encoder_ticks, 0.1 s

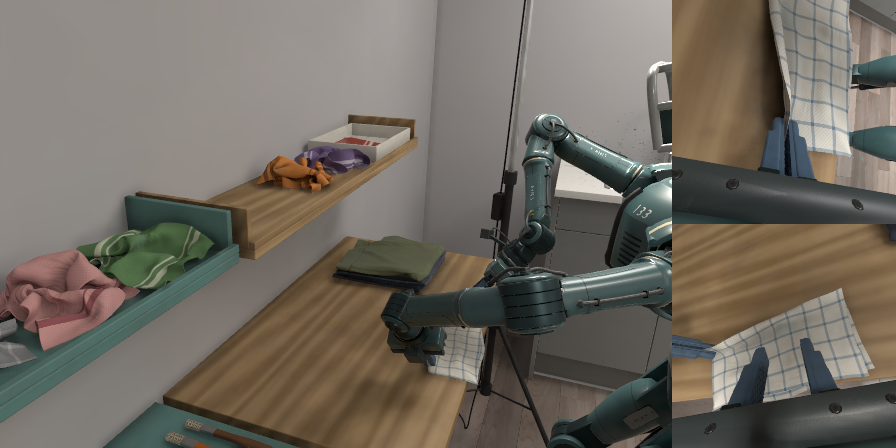R joints 116 8 -128 121 48 -57 -47, 438 13 904, 62 19 -76, 7 -98 -20, 36. L joints 91 46 -118 80 -42 59 -75, 482 191 825, -17 -57 -80, -98 0 21, 3. Torso joints 354. Base. Camera 242 1232 1509, 38 -86 -33, -91 -41 1
3373,2138,595,3427,2594,1405,1517,36,3088,2566,700,2957,1573,2723,1199,3,354,0,0,2048

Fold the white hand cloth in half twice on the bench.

3378,2120,579,3454,2517,1392,1500,36,3088,2566,700,2956,1573,2723,1199,0,354,0,0,2048
